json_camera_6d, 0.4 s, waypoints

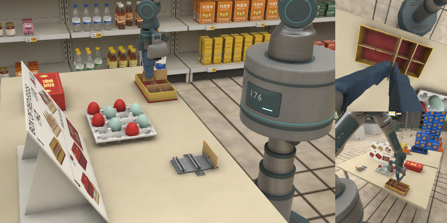R -71 -143 1679, -2 90 43, 31 42 -85, 2. Base. Camera 673, 2 -90 -43
{"arm": {"position": [-0.071, -0.143, 1.679], "rotation": [0.950, -0.116, 0.290, 0.311, 0.418, -0.854], "gripper": 0.002}, "base": [0.000, 0.000, 0.000]}

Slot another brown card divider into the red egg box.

{"arm": {"position": [-0.071, -0.133, 1.684], "rotation": [0.950, -0.117, 0.289, 0.311, 0.410, -0.857], "gripper": 0.000}, "base": [0.000, 0.000, 0.000]}
